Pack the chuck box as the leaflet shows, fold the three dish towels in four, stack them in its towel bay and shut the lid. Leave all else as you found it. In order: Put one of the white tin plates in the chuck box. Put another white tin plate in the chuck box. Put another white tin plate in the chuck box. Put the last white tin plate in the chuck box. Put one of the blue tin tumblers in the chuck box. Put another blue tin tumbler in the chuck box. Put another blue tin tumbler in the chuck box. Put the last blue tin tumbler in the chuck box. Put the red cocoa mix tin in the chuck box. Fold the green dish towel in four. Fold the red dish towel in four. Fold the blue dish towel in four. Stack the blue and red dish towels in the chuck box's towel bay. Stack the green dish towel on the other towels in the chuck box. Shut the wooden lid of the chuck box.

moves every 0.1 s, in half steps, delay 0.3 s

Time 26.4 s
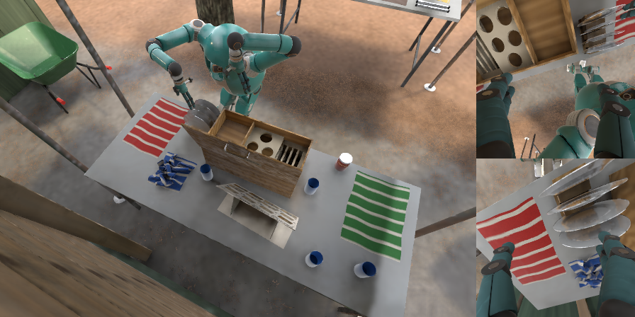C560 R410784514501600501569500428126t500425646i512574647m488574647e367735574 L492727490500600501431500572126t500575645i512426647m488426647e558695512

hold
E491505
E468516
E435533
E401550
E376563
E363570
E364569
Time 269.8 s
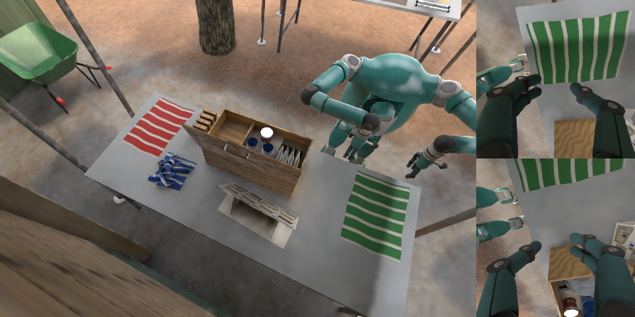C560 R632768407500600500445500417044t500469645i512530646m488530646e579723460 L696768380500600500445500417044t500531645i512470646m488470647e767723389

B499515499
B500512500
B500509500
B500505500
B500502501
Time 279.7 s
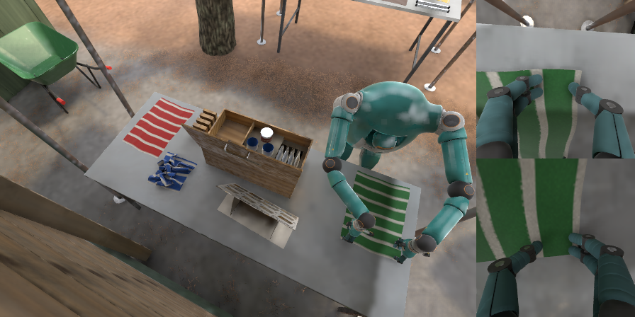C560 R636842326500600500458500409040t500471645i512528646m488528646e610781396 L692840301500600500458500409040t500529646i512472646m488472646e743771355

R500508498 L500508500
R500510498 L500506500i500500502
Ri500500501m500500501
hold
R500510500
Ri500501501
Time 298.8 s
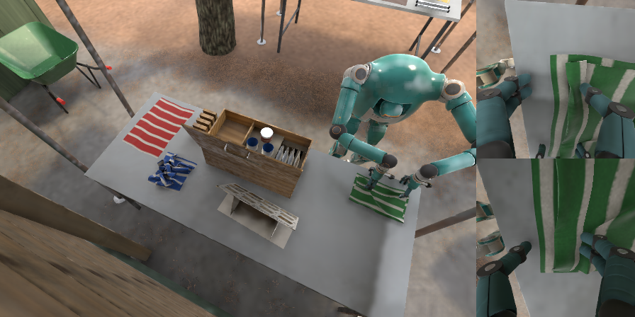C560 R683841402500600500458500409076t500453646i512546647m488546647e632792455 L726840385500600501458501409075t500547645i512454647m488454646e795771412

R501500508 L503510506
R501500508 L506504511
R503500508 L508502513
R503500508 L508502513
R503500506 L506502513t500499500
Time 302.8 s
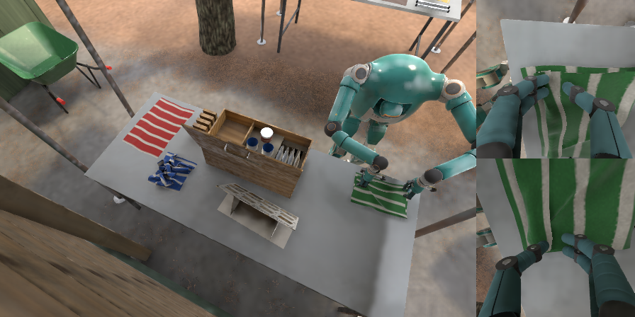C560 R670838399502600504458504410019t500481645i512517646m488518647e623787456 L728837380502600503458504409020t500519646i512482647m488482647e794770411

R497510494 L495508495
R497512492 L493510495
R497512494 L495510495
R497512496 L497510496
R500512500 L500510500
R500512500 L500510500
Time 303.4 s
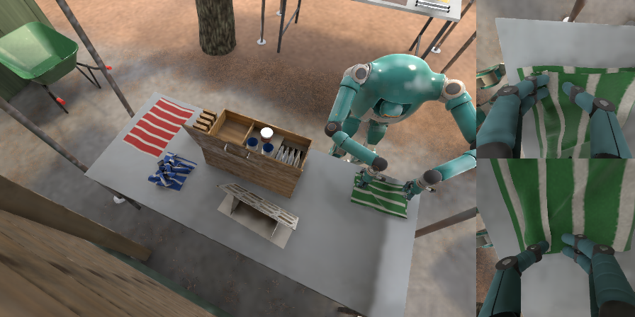C560 R669840398502600503457504410019t500481645i512517646m488518647e624787456 L727839379502600503458504409020t500519646i512482647m488482647e793770411

R500510500 L500510500
R500508500
hold
Li500499500
Ri500501501m500501501
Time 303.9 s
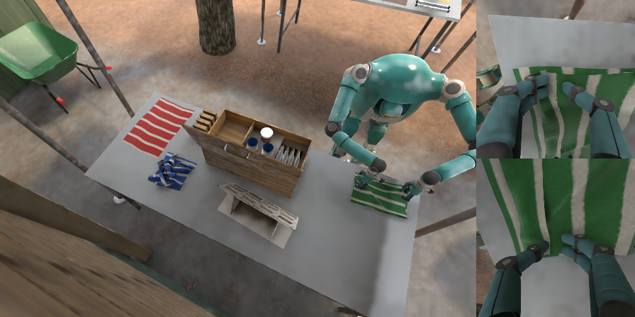C560 R669842397501600503457503410019t500481645i512517646m488517646e625788456 L727840379502600503458503409019t500519646i512482646m488482646e792771411

Rt500495501i500507501m500506501 Lt500505500i500495500m500495500
R503508504t500484501i500517501m500517501 L500508502t500515500i500484501m500485500
R503508506t500480500i500522500m500521501 L503508504t500520500i500479501m500480500
R501506506t500481500i500522500m500522501 L503506506t500520500i500478501m500480500
R501508504t500487499i500518499m500519500 L503506506t500518500i500481501m500484500
R501508504t500494499i500512499m500514500 L505506505t500513499i500485500
R501508506t500504499i500498500m500499500 L505506505t500505500i500494501m500497500
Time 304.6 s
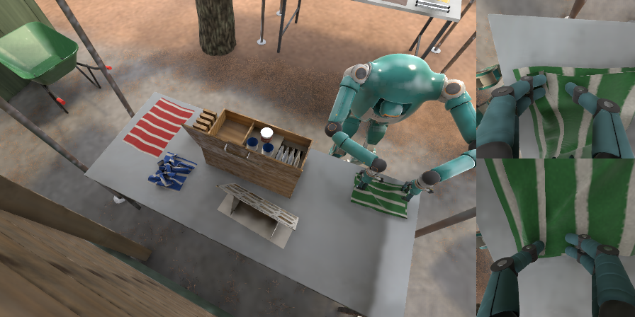C560 R670842398501600503458503409039t500470646i512526646m488525646e625788456 L727841379502600503458503410035t500526645i512475646m488473646e792771411

R501506506500500500500t500516498i500485499m500487499 L503506506t500489500i500509500m500510500
R501506506t500527494i500475497m500477497 L503504506t500476497i500520498m500520498
R501506506t500530491i500473495m500474495 L505504505t500467491i500528495m500527495
R501504506t500520494i500481496m500482496 L505506505t500474492m500521495
R503500506t500507499i500491499m500491499 L503504506t500486496i500515497m500513497
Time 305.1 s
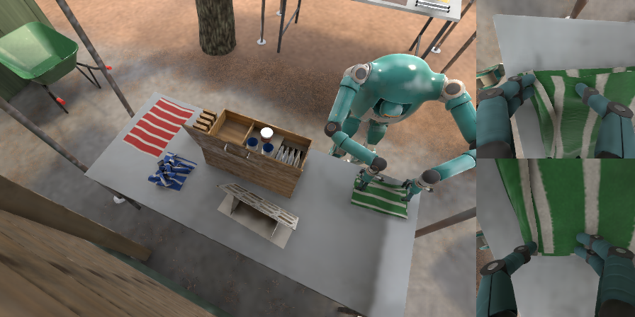C560 R670842399501600502458502409054t500464644i512537646m488535645e624789457 L728841380502600503458503409060t500539644i512462646m488460646e793771412

R503500506t500497504i500498502m500498502 L503502506t500499503i500504501m500505501
Rt500494505i500502503m500499502 L503500504t500504504i500499503m500501502
Rt500494504i500503503m500500502 Lt500505504
Rt500496503 Lt500504503m500499502
Rt500497502 Lt500503502i500498502m500499501
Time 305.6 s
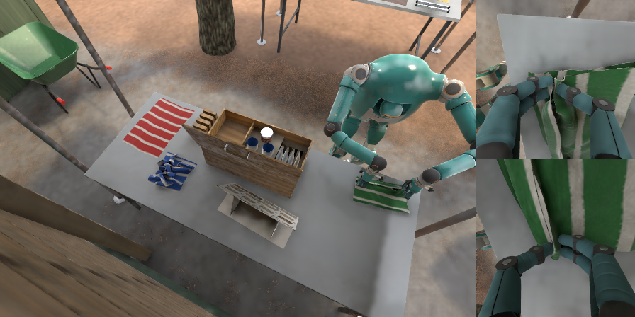C560 R671842401501600502458503410007t500489640i512512642m488514643e624789457 L728841382502600503458503409005t500509639i512488642m488485643e794771412

Ri500502501m500501501 Lt500503502i500498502m500499501
Rt500498501
R500500500m500501501 L500500500t500503502
R500496500t500497501 L500498500t500503502i500498501
R500494500m500501501 L500496500498500500500m500499501
R500492500m500501501 L500494498
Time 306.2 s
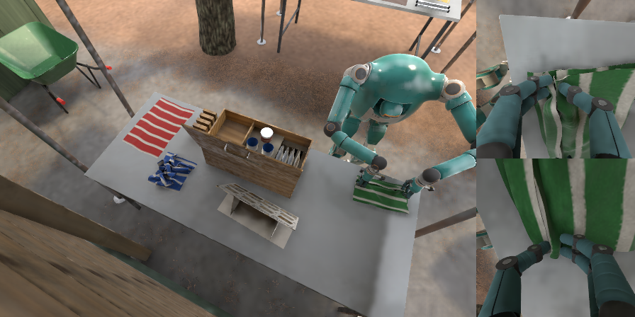C560 R671842401501600503458503410014t500484644i512515645m488514645e624789457 L729841382502600503458503409011t500514643i512487645m488483646e795771412

R500494500498500500500 L500494498
Rt500497501i500505501m500506501 L500496500
R500500500498500500500t500489501i500513501m500514500 L500498500498500502500
R500498500t500485501i500516501m500517500
R500494500498500500500t500488500i500513500 L500494500498500500500
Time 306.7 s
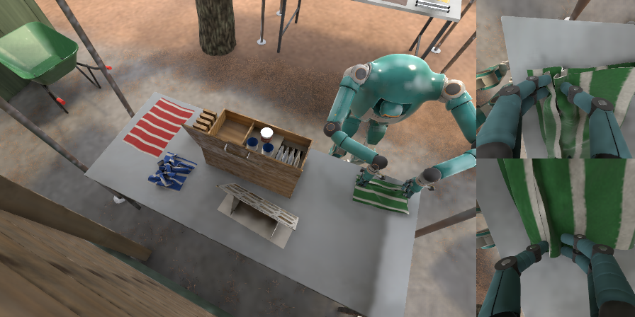C560 R671841401501600502457502410018t500481645i512516646m488515646e623789457 L729839382502600502458503409015t500516645i512485646m488481647e795771412

R500488500498500502500 L500488502498500500500
R500478500 L500478500
R500470500 L500470500t500508501i500491501m500495500
R500466500 L500466500t500517501i500483501m500487500
R502468500 L500470500t500517500i500483500m500486500
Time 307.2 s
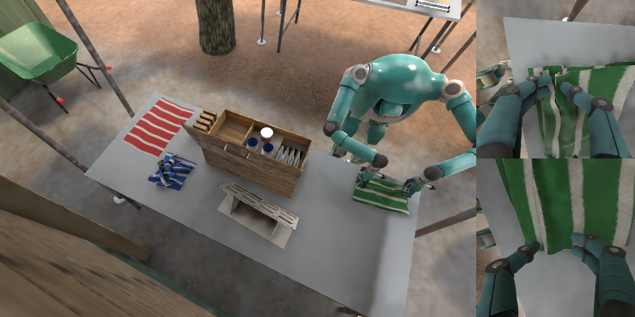C560 R671839401500600500457500409049t500466645i512532647m488532647e623788457 L729837382501600500458501409015t500516645i512485646m488481647e796770412

R500480502 L500482500i500488500
hold
L500500500
hold
B501500500
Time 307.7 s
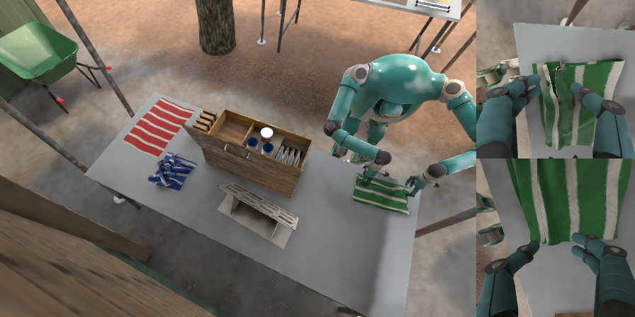C560 R671831401500600500458500409050t500466645i512533646m488533647e622785456 L729830382500600500458500409048t500533645i512468647m488468647e797766412

B509499500
B523496500
R499504494 B535494501
B537494501
B528496500
B513498500
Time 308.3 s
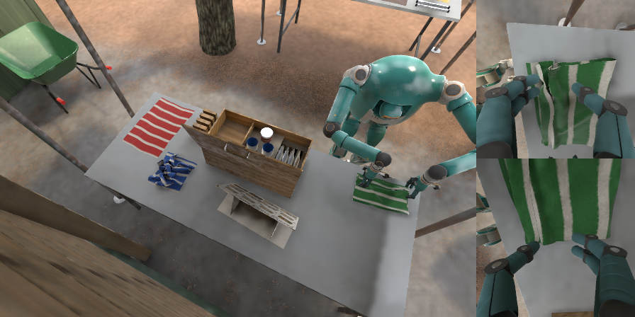C560 R668831396500600500458500409050t500466645i512533646m488533647e620785452 L726830377500600500458500409050t500534645i512467647m488467647e795766408

R505494507498500500500
hold
hold
R498502498
hold
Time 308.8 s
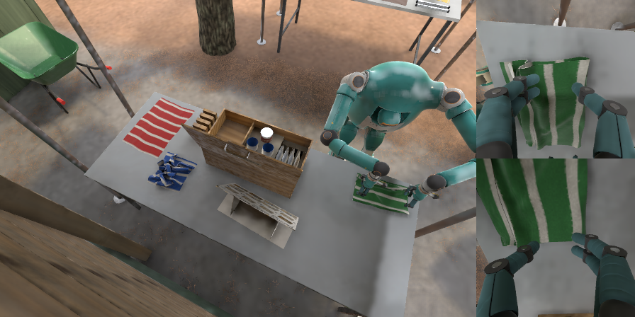C560 R664831386500600500458500409050t500466645i512533646m488533647e615785441 L722830368500600500458501409050t500534645i512467647m488467647e790766397

hold
hold
hold
R500500498t500501500i500499500m500499500 L500500498i500501500m500501500
R499500490t500509500i500491500m500491500 L496500488t500491500i500509500m500509500
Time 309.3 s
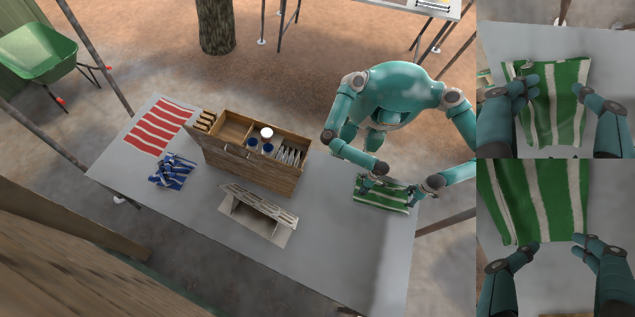C560 R664831387500600500458500409050t500466645i512533646m488533647e615786441 L722830368500600500458501409050t500534645i512467647m488467647e790766397

R495500481t500512500i500488500m500488500 L493502479t500488500i500512500m500512500
R494502475t500508500i500492500m500492500 L492502475t500488500i500511500m500511500
R494502473t500508498i500494499m500494499 L494502473t500493499i500506499m500506499
R494502475t500503500i500497500m500497500 L492502473t500498500i500503500m500503500
R494502475t500507498i500494499m500494499 L492502475t500493498i500506498m500506498
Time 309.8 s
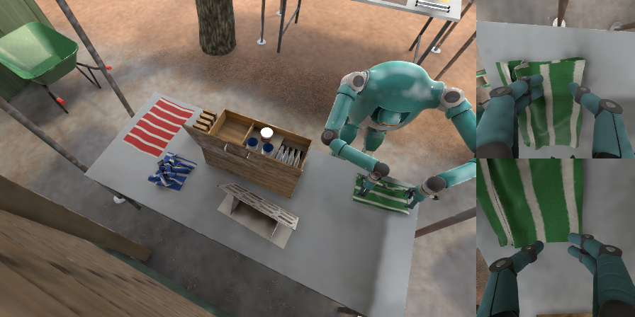C560 R663832384500600500458500409033t500475645i512525647m488525647e616785441 L721831365500600501458501409033t500526645i512475647m488475647e789766397

R494502475t500515495i500488497m500488497 L492500473t500485495i500512497m500512497
R494502475t500501500i500499500m500498500 L492502473t500498500i500502500m500502500
R494504475t500495502m500502501 L494504473498500500500t500505502i500497501m500497501
R496506476 L494506477
R498514484i500503501 L495512482i500496501m500496501
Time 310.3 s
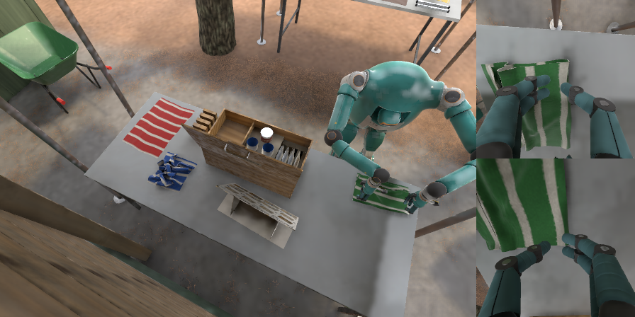C560 R662832377500600500458500409011t500487642i512515645m488515645e619782438 L719831357500600501458501409010t500513642i512486645m488486645e784767395

R499520492 L497518490
R500514498m500501500 L497514496
hold
L500500500
R498502500
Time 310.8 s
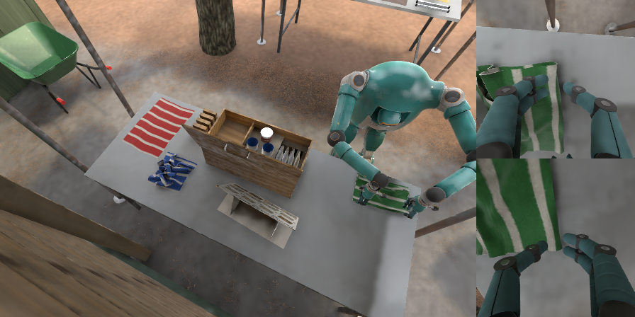C560 R661835372500600500458500409023t500479645i512520646m488519646e623781436 L718834353500600500458500409023t500521645i512481646m488481646e779768395

L500502500
R498510500 L502508502
R498518500 L503516504
R498522500 L503520504
R498518500 L503520504
R498516500 L502518502
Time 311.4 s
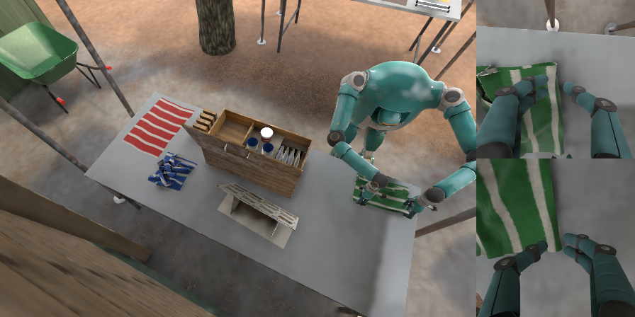C560 R661836372500600500458500409024t500479645i512520646m488520646e623782436 L718835353500600500458500409023t500521645i512481646m488480646e779769395

R500514500 L500514502
R500512500 L500512500
R500510500 L500510500
R500506500 L500506500
R500506500
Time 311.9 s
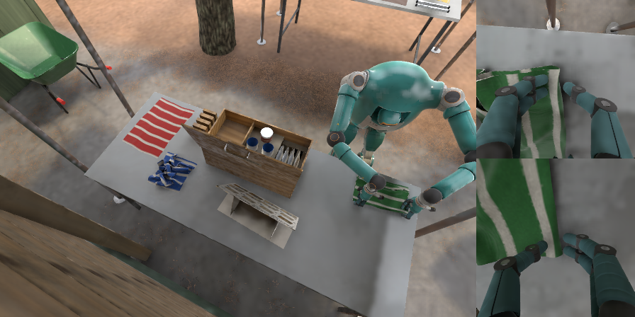C560 R660841372500600500458500409024t500479645i512520646m488520646e623784437 L718840354500600500458500409023t500521645i512481646m488480646e780771395

Li500499501
hold
Rt500503501i500496500m500496500 Lt500496500i500502501m500503500
Rm500495500 Lt500495500i500504501m500504500
Rt500504500i500495500 Lm500504500
Rt500505500i500495500m500495500 Lt500495500i500504500m500505500
Rt500505500i500495500m500495500 Lt500495500i500504500m500504500
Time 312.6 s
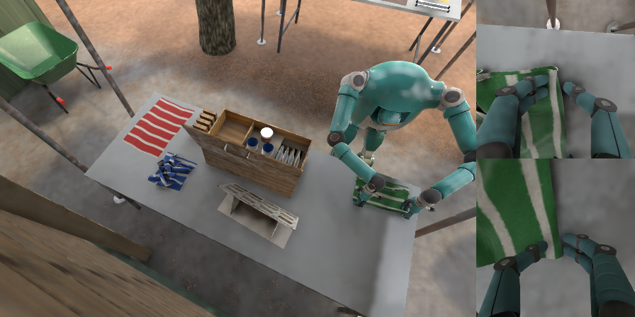C560 R660842372500600500458500409023t500479645i512519646m488519646e624784437 L718840354500600500458500409022t500520645i512481646m488481646e779771395

Ri500495500m500495500 Lt500495500i500504500m500504500
Rt500504500i500495500m500495500 Lt500495500m500504500
Rt500504500i500495500m500495500 Lt500495500i500503501m500504500
Ri500495500m500494500 Lt500495500i500503501m500504500
Rt500499500i500494499m500494499 Lt500494500i500504501m500505500
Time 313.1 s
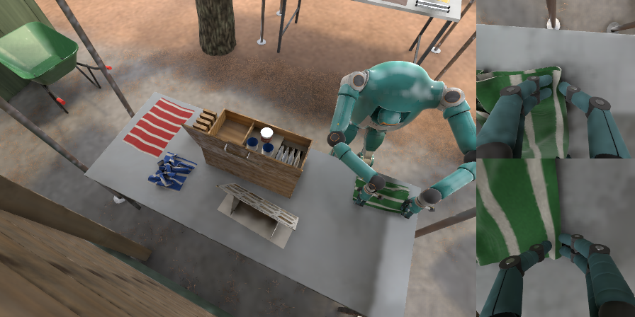C560 R660842372500600500458500409009t500486645i512512647m488512647e624784437 L718840354500600500458500409008t500513645i512487646m488487646e779771395

Ri500494499m500493499 Lt500494499i500504500m500505500
Ri500493499m500493499 Lt500498499i500505500m500506500
Rm500493499 Li500505500m500504499
Ri500494499m500493499 Li500505500m500502499
Rt500504499i500496498m500496498 Li500506500
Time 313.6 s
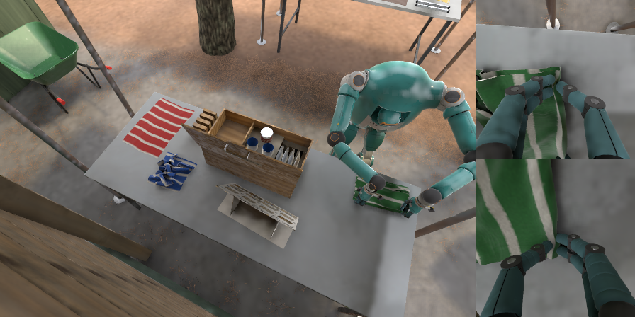C560 R660842372500600500458500409004t500486645i512508647m488508647e624784437 L718840353500600500458500409001t500509647i512491647m488490647e779771395

Rt500511496i500492496m500492496 Li500503500m500502499
Rt500517493i500487493m500488493 Lt500491497i500505498m500507498
Rt500517493m500487494 Lt500485493i500509495m500511495
Rt500514494 Lt500481491i500512494m500514494
Li500512494
